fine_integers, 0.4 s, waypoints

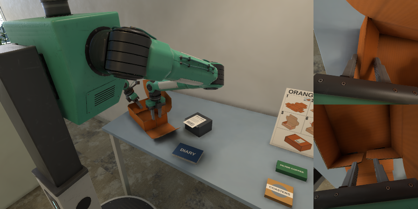R 475 10 85, -3 2 -100, 92 -40 -3, 35. L 565 229 54, 31 -28 -91, -42 -90 14, 38. Base. Camera -272 -607 712, 68 55 -49, 59 -80 -8
47511,960,8484,-26014,-17064,172,3547,56508,22917,5397,28132,-5807,5425,3805,0,0,0

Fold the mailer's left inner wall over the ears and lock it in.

47264,894,7860,-25971,-17055,323,3559,57168,23708,3553,29318,-6052,6369,1518,8,-2,0
